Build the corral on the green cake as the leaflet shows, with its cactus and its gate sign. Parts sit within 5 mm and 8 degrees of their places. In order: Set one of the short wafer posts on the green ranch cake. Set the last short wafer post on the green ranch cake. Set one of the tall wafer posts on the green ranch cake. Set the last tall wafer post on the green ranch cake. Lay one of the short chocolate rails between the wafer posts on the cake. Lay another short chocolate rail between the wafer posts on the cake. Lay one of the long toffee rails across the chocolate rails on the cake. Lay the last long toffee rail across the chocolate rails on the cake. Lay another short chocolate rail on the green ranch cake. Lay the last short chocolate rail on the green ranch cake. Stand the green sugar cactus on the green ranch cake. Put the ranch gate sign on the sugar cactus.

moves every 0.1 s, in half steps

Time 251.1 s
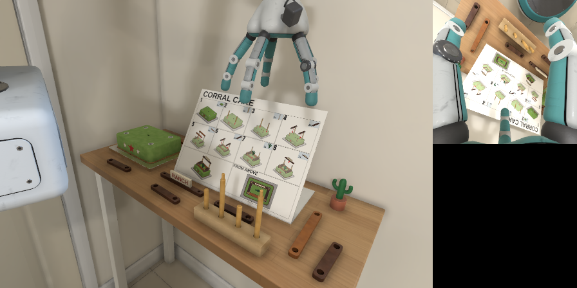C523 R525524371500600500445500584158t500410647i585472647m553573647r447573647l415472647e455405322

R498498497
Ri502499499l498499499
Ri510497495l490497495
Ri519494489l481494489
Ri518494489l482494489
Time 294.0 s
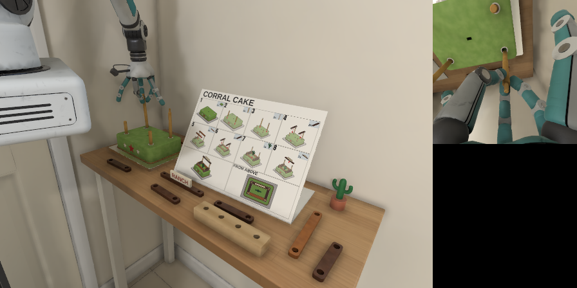C523 R429563505503600505527494596008t500491647i593469643m508512646r492510647l402468641e423441418

hold
hold
hold
R499490496
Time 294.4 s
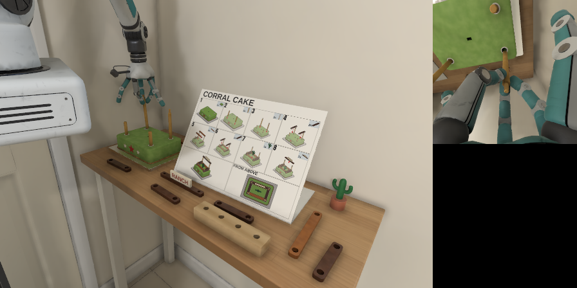C523 R429564505503600505527494596008t500491647i593469643m508512646r492510647l402468641e423442419

R499478498r503496498
R499472498
R499474496
R499484496
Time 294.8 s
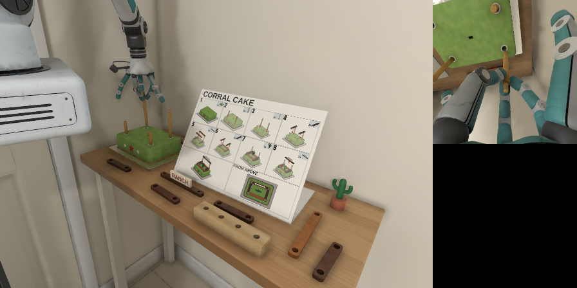C523 R429559505503600505527495596009t500491647i593469643m508512646r492511647l402468641e423439417

hold
R499498498
hold
hold
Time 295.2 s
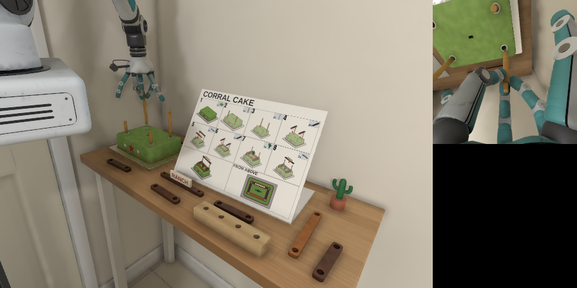C523 R429559505503600505527495596009t500491647i593469643m508512646r492511647l402468641e423439417

hold
hold
R499496496
hold
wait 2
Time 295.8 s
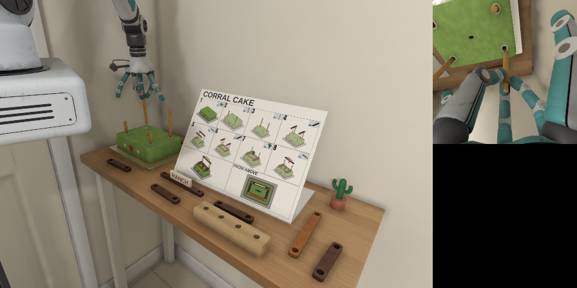C523 R429559505503600505527495596009t500491647i593469643m508512646r492511647l402468641e423439417

R499506496497500502500
R499514496492500503500
R499516496492500503500
R501514497
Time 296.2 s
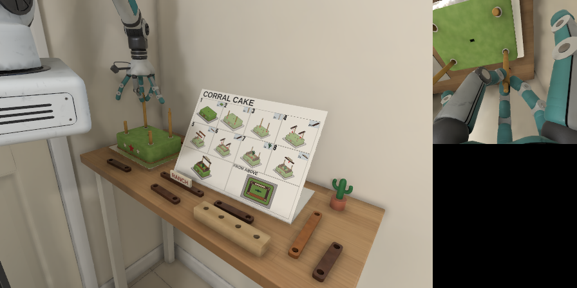C523 R429562505501600500527500596009t500491647i593469643m508512646r492511647l402468641e424442419

R499514496m498495497r504495497
R499510498
R499506498
hold
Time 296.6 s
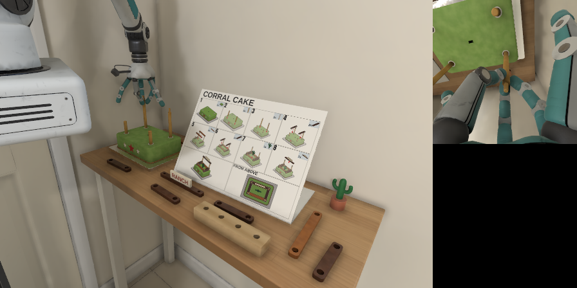C523 R429564505501600500527500596009t500491647i593469643m509511646r492510647l402468641e424444420

R499498496
hold
R499500496t500505497m498497498r502497498l497499498
R501510497t500502499m499499499r501499499l499500499
R501522497t500499500m500501500r500501500l501500500
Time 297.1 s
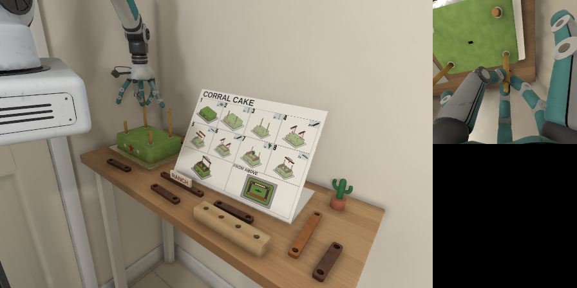C523 R429566504501600500527500596010t500490647i593469643m509512646r492511647l402468642e424444420

R499522498l501500500
R499516498t500499500m501500500r499501500l498499499
Rt500499500m501501500
R499498496t500497500i501500499m502502500r498502500l495498497
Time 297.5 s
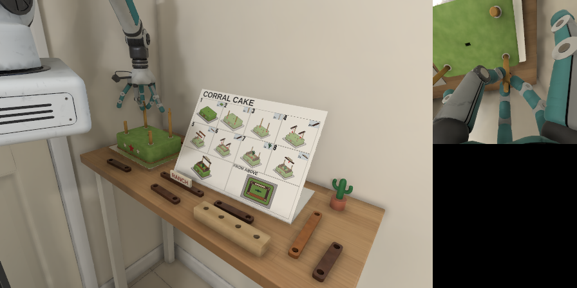C523 R429569505501600500527500596013t500488647i593469643m510513646r491512647l404469643e424447422

R499488496t500492500i507498496m504505500r497505500l492498495
R499478496t500489499i511497493m506508500r495507499
R499462498t500488499i511496493m507510500r494508499l491497493
R498452497t500489500i510497493m507510501r493509500l493498495
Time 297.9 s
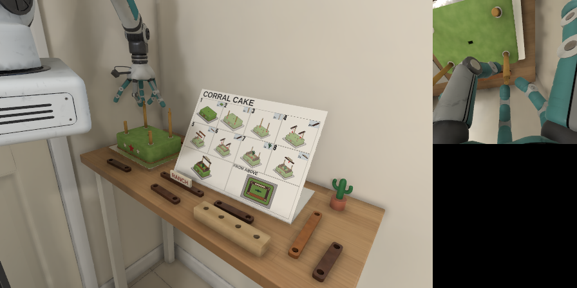C523 R429565505501600500527500596031t500478647i603467637m515520646r487518646l398467639e424444420

R494462484500502500500t500491500i508497494m506508500r494508500l489496491
R491482468500504500500i507498495m503504500
R482504444500508500500m501501500r499502500
R474522424500514500500m499499500
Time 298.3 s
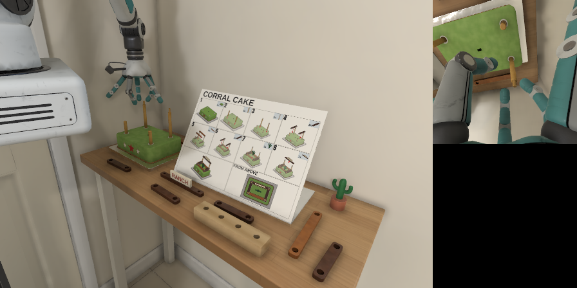C523 R426562496501600500532499595048t500469647i612464630m520527647r482526646l388464630e423437416

R471544406500518500500i501500499
R470560397500520500500
R468572394500522500500i502499498m499499500
R466576398500522500500
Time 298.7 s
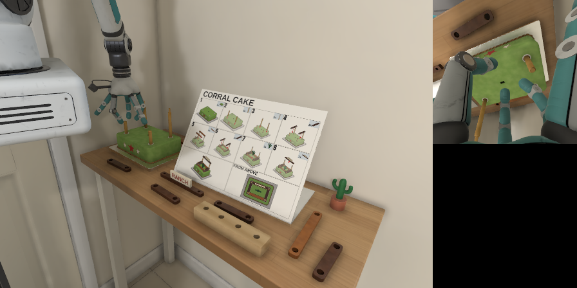C523 R419576475501600500546499589047t500469647i612464630m519526646r482525646l388463630e419432412

R468582404498522501500
R469586413499520503500i501500499
R478588431501516502500
R487584448500512500500
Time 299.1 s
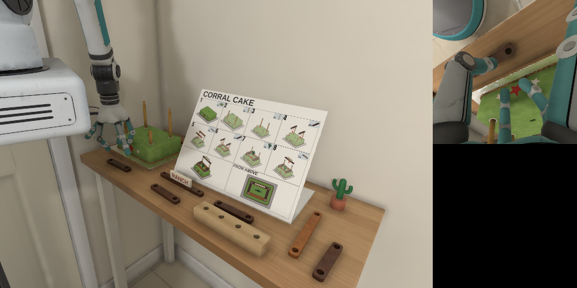C523 R413595458500600500558500581047t500469647i612464630m519525646r482525646l388463630e416438416

R493566468
R497542485500502500500i502499498
R501520494
hold
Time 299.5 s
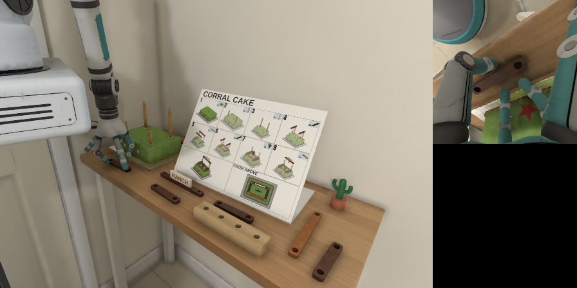C523 R413604455501600500560500580047t500469647i613463629m518525646r482525646l388463630e415445420

hold
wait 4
R500498500
hold
hold
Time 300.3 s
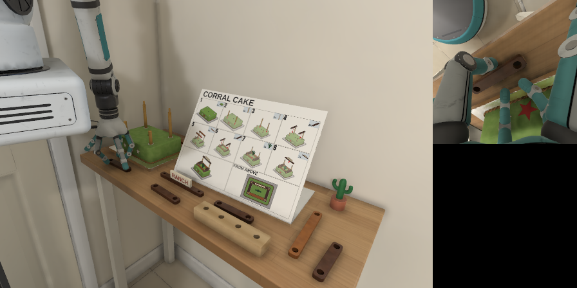C523 R413604455501600500560500580047t500469647i613463629m518525646r482525646l388463630e415445421

hold
R499508498t500503500m498498500r501498500
R499516498501502502500t500507500m496495500r504495500
R499516498t500510500m494492500r505492500
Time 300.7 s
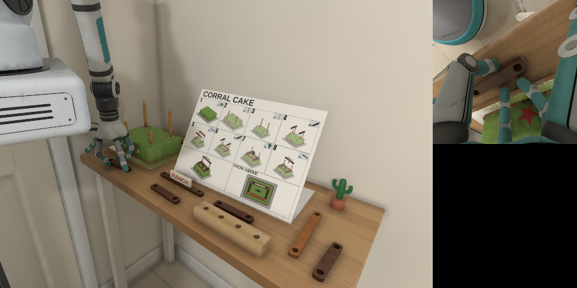C523 R413606455500600500560500580039t500473647i613463629m516522647r484523646l388463630e415447421

R501510497500500500500t500511500m494491500r506491500
Rt500501500m498497500r502497500
R499500498t500505498i499501501m497496498r503496498l501501501
Rt500509495i496501504m495493496r505494496l504501504
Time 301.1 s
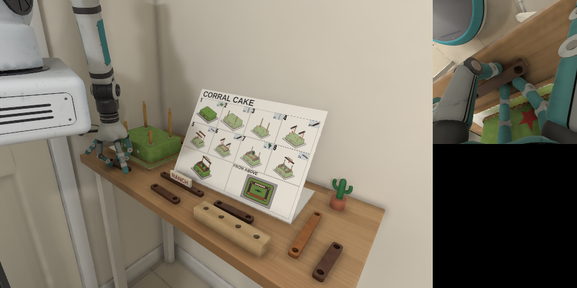C523 R413607455500600500560500580026t500479646i613463629m512517646r487517646l388464630e415448422

Rt500514493i493502506m493490494r507491494l506502505
Rt500512494m494491495r506491495l506502505
Ri494502505l506502505
Ri494502505l506502505
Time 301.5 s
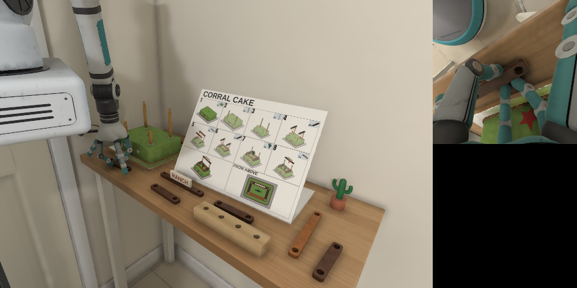C523 R413607455500600500560500580022t500482645i605466636m511516645r489516645l395466636e415448422

R501496497i494502505l506502504
R501492497i494502504l506502504
R501484497i497501502
R503468498500496500500r504492496l505502503
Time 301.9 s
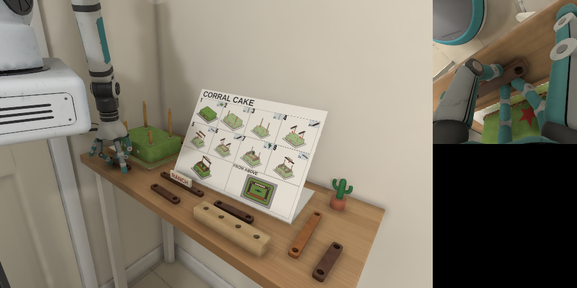C523 R413606455500600500560500580022t500482645i599468640m511516645r489516645l401468640e415447422

R509454496500488500500i497501502l505502503
R524436493500474500500
R536424493500460500500l504501502
R546416493500450500500
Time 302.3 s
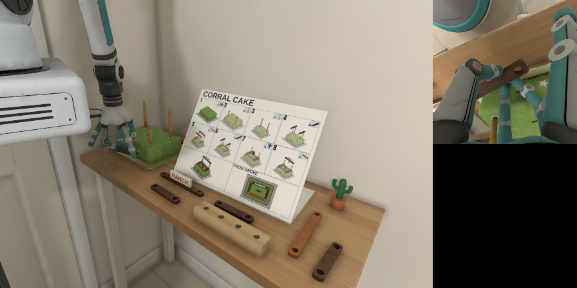C523 R419591455500600500540500592022t500482645i597468642m510516645r489516645l407470644e418436415

R551414497500444500500
R553416503500438500500m496491495l502501501
R554422510500434500500
R554428517499432498500
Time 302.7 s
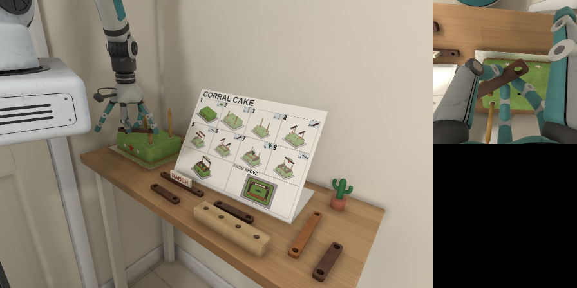C523 R431573456499600501493499600022t500482646i596468642m511515645r489516645l409471644e425424404

R553434525499430498500l502500501
R552442531500428500500
R551448533500428500500
R547458531500434500500
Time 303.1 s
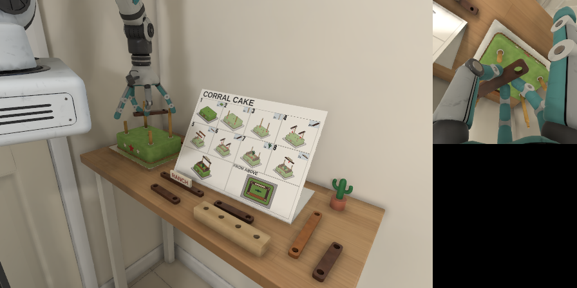C523 R442561463499600500444499583022t500482646i596468642m511515645r489516645l410471645e430420399

R539470527500444500500
R528484520502462499500
R516496513502476499500
hold
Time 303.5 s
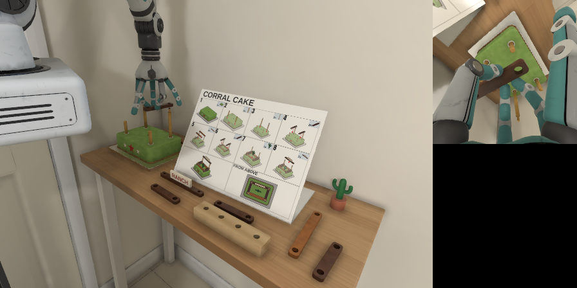C523 R447559468499600500424499565022t500482646i596468642m511515645r489516645l411471645e432421399

R502500499
hold
hold
R499498496501498497500
R501502494
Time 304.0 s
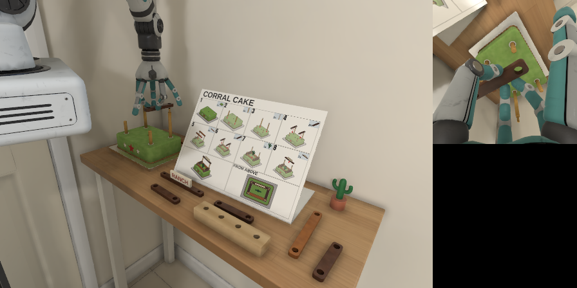C523 R448559468500600500424500564022t500482646i596468642m511515645r489516645l411471645e432421400

R501512497502498499500
R501522497
R501526497
R501526497
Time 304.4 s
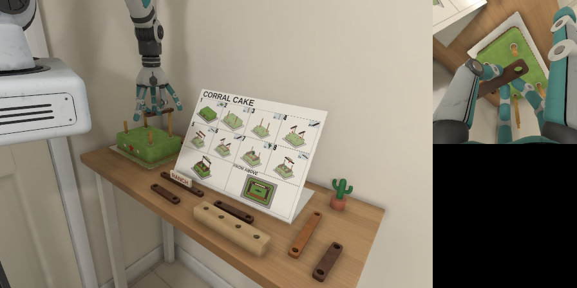C523 R448564468500600501423500564022t500482646i596468642m511515645r489516645l411471645e433423402

R499528498r504491496
R498532497
R498538497
R499542496
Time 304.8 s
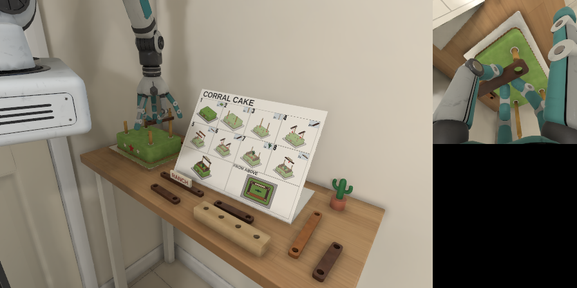C523 R448572468500600500423500564022t500482646i596468642m511515645r489515646l411471645e434428406

R499536496
R501528497
R499528498
R499532498
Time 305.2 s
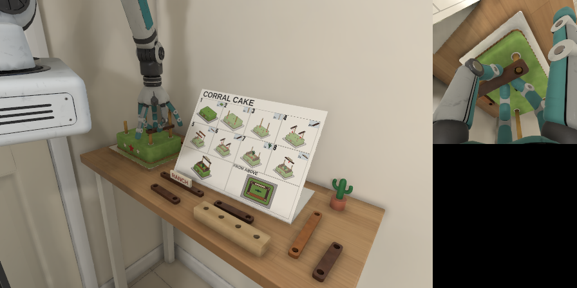C523 R448580468500600501423500564022t500482646i596468642m511515645r489515646l411471645e435432410

R499538498
R501540497
R499534496
R501522497
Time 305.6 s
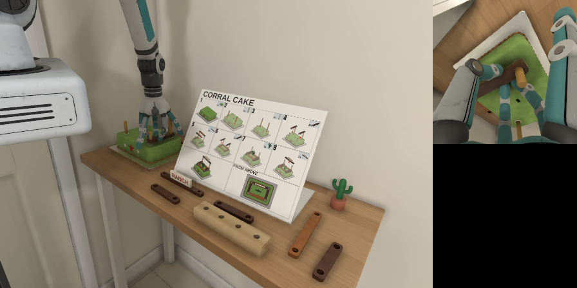C523 R448588467500600500423500564022t500482646i596468642m511515645r489515646l411471645e436438414

R499510498
Rm497492496
hold
R499498496
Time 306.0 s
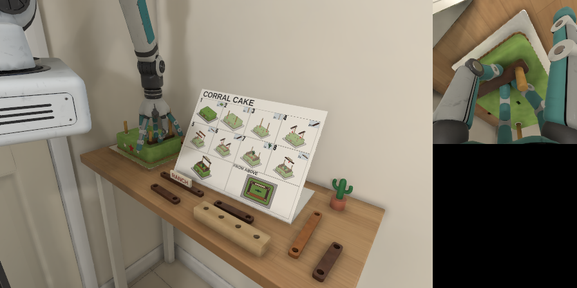C523 R448589468500600501423500564022t500482646i596468642m511515645r489515646l411471645e436439415

hold
hold
hold
Rt500506497m498496498r502495498
R499500498t500499500m500499500r500499500
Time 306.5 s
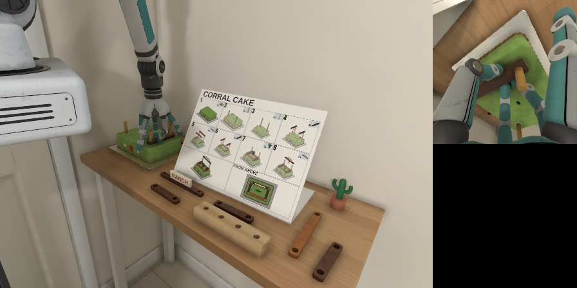C523 R448589468501600501423500564022t500481646i596468642m511516646r489516646l411471645e436439415

Rm500501500r500501500
Rm501501500r499501500
Rt500500499
R501496497t500499500m501501500r499501500
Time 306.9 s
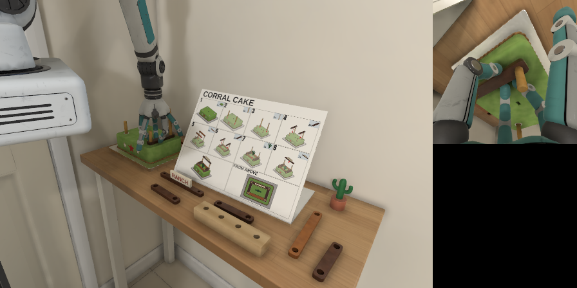C523 R448589468501600501423500564026t500479646i596468642m512517646r488517646l411471645e436439415

R501488497t500495500i501500499m503504500r497504500l498500499
R499476496500502500500t500490500i508497494m506507500r494507500l488496493
R494462487500512500500i512496491m506507500r494507500l484495490
R488450479500522500500t500494501i511497492m504505501l484495489
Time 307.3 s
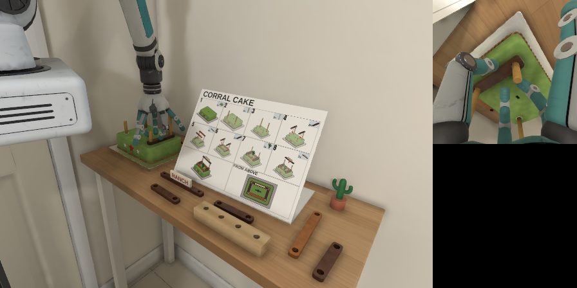C523 R447583466501600501427500569043t500470646i605466636m517524646r483523646l398467638e435436413

R488450467500532500500i509497493l488496491
R489456462500538500500i506498495l492497493
R492468459500536500500
R498480461500532500500l498500498
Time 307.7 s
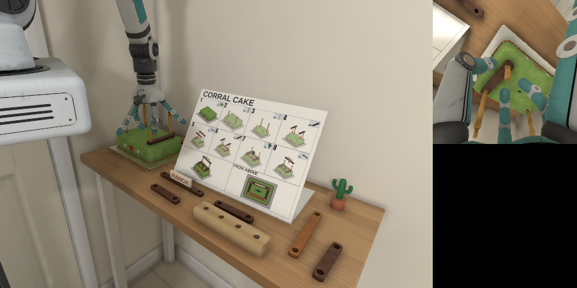C523 R445575458501600501448500585047t500468647i612464630m518525647r482525646l391464632e433427405

R505490463500528500500i501500499
R507496464498526501500l498499498
R511500462498526501500i501500499l498499498
R515506457500528500500
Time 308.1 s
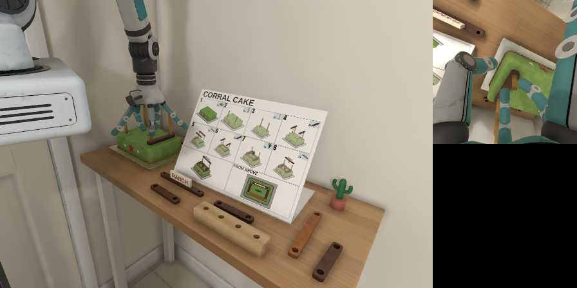C523 R447575451500600500466500594047t500468647i611464631m518525647r482525646l391464633e434424402

R520514446500536500500l496499496
R526522437500544500500
R532534426500550500500
R538544417500556500500l497499498
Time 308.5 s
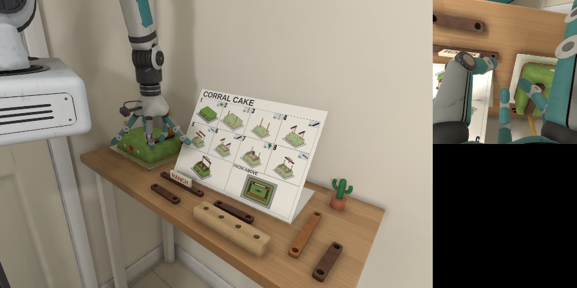C523 R452580439500600500495500600047t500468647i611464631m518525647r482525646l391464632e439424401

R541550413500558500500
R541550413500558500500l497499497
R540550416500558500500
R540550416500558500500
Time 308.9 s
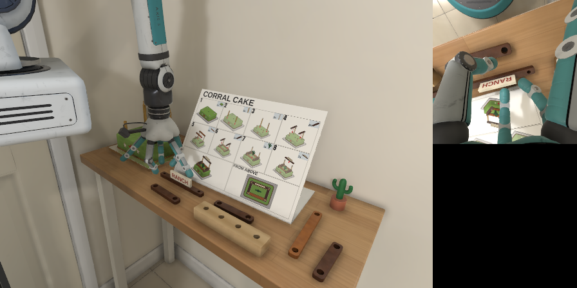C523 R462593418500600500544500590047t500468647i611464631m518525647r482525646l387463629e451429401

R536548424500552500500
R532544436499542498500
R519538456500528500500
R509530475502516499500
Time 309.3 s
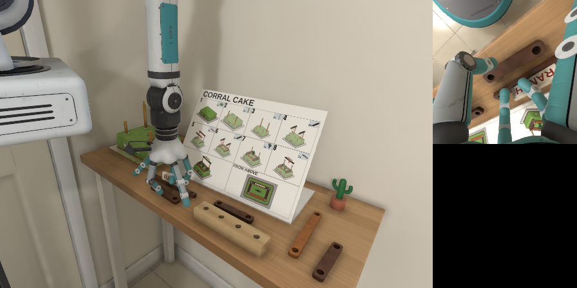C523 R468602407500600500567500574046t500468647i611464631m518525647r482525646l387463629e463437401

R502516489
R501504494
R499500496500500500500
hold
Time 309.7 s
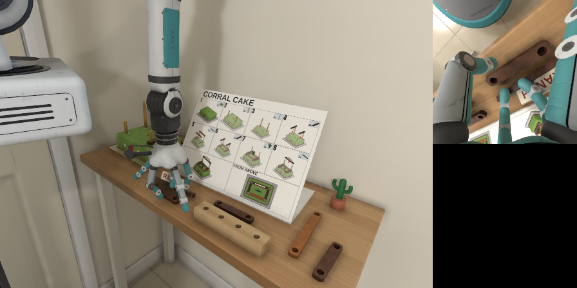C523 R469604406500600500568500573046t500468647i611464631m518525647r482525646l387463629e465439401

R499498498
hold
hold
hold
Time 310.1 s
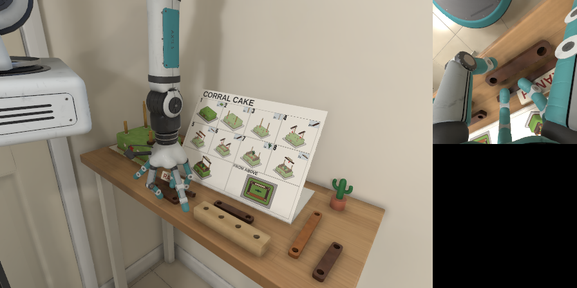C523 R469604406500600500568500573046t500468647i611464631m518525647r482525646l387463629e465439401

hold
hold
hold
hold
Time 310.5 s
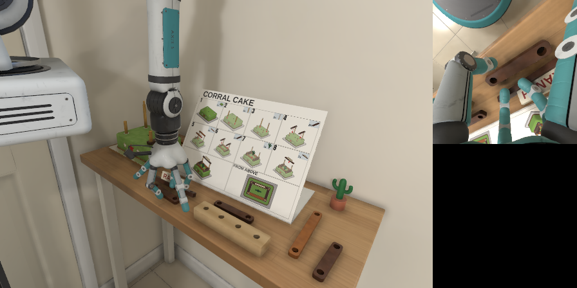C523 R469604406500600500568500573046t500468647i611464631m518525647r482525646l387463629e465439401

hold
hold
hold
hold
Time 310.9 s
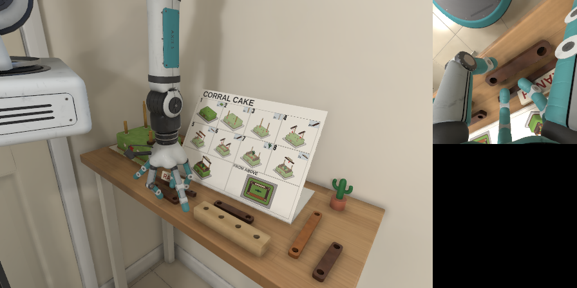C523 R469604406500600500568500573046t500468647i611464631m518525647r482525646l387463629e465439401

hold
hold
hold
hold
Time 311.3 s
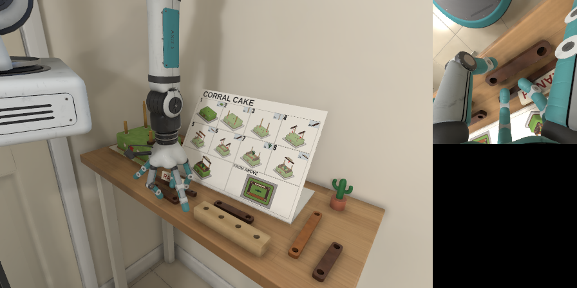C523 R469604406500600500568500573046t500468647i611464631m518525647r482525646l387463629e465439401

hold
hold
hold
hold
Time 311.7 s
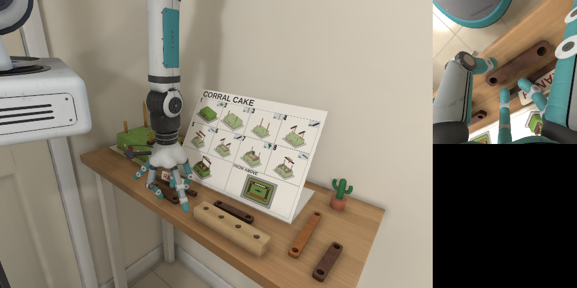C523 R469604406500600500568500573046t500468647i611464631m518525647r482525646l387463629e465439401

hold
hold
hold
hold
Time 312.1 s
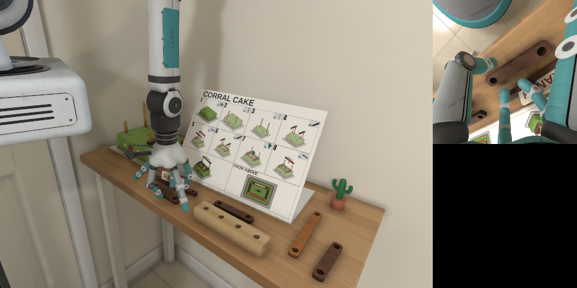C523 R469604406500600500568500573046t500468647i611464631m518525647r482525646l387463629e465439401

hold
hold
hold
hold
